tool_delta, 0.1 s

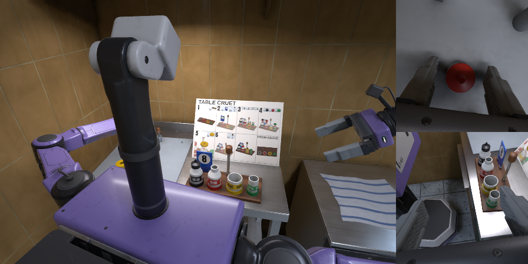R 321 307 476, -81 53 25, 24 -11 97, 94. L -317 617 979, 4 90 43, 100 0 -9, 60. Base. Camera 648, -2 48 87, 100 3 0

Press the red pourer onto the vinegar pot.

R500500500 L498500504500500500500 B500500500
